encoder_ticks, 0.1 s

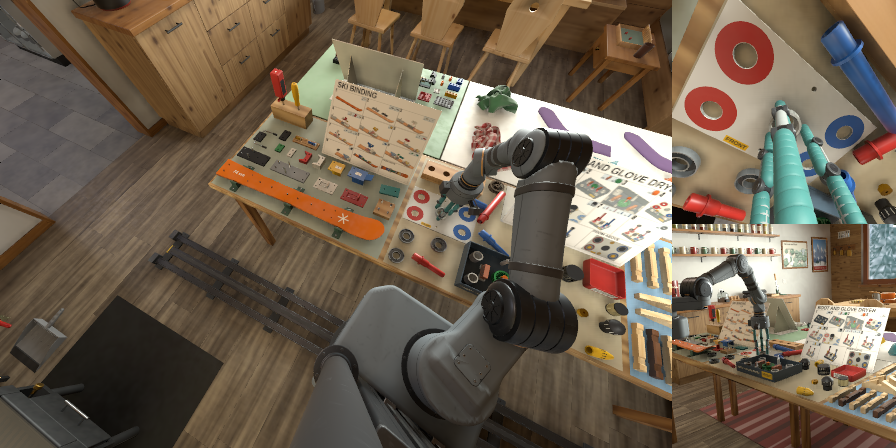R joints 16 -39 62 87 -9 35 -76, 598 119 20, 0 0 -100, 100 1 0, 46. Torso joints 816. Base. Camera -10 204 828, 35 25 -90, 58 -81 0
2230,1606,2752,3042,1943,2451,1178,46,816,0,0,2048

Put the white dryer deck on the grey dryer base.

2223,1603,2745,3044,1941,2458,1187,30,816,0,0,2048
